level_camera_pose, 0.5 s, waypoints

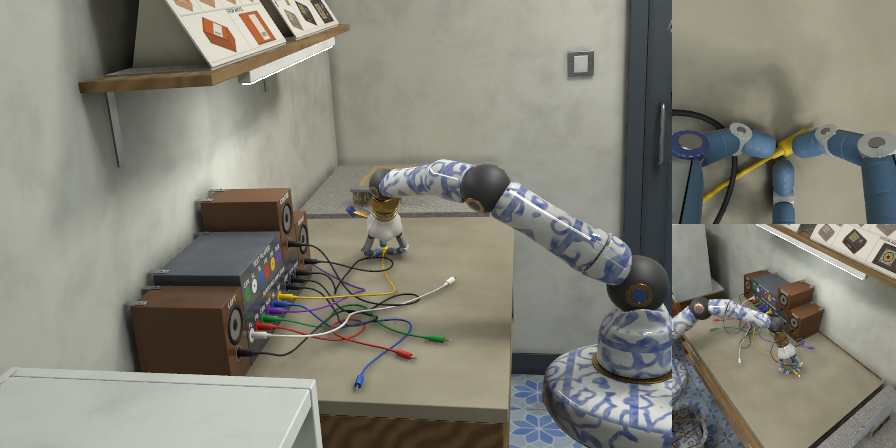R 66 679 1879, -3 84 54, 85 -26 46, 16, tips 0 -16 132, 13 8 133, -14 8 133. Base. Camera 687, -3 30 95, 100 8 0
R516670720497584554585474546016t500500500i500500500m500500500 B500500500

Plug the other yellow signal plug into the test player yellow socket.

R517670720497584554585473546008t500505500i498498500m503498500
